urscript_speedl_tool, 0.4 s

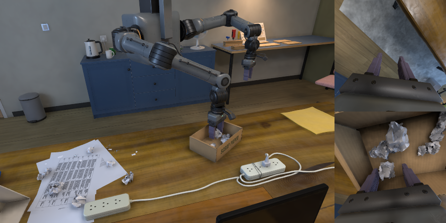R 225 598 911, 0 100 0, -70 0 -72, 65. L 506 446 1327, 0 100 0, -65 0 -76, 45. Base. Camera 624, -2 45 89, 100 4 0

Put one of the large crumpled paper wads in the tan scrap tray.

speedl(in_tool([0.012, 0.026, -0.128, 0.00, 0.00, 0.00]), a=5) # right
rq_move(80) # right
speedl(in_tool([0.000, 0.000, 0.000, 0.00, 0.00, 0.00]), a=5) # left
rq_move(132) # left
set_base([0.000, 0.000, 0.000])
